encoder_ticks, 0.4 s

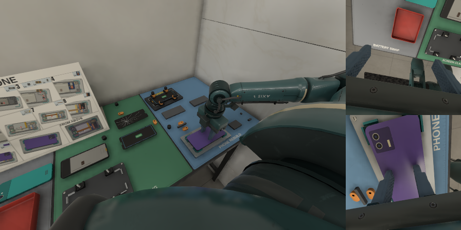R joints 57 86 -75 130 -103 78 -45, 308 -343 34, 0 0 -100, -100 1 0, 35. L joints 106 72 -78 116 -72 112 -132, 355 326 273, 0 0 -100, 0 -100 0, 110. Torso joints 402. Base. Head -32 45. Camera 98 -43 480, 60 -37 -71, -53 -85 0
2700,3025,1200,3526,877,2940,1541,35,3257,2869,1165,3370,1227,3327,548,110,402,0,0,2048,1686,2559

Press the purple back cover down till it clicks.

2686,3017,1190,3514,862,2924,1540,36,3258,2864,1165,3366,1227,3328,550,110,401,0,0,2048,1688,2559
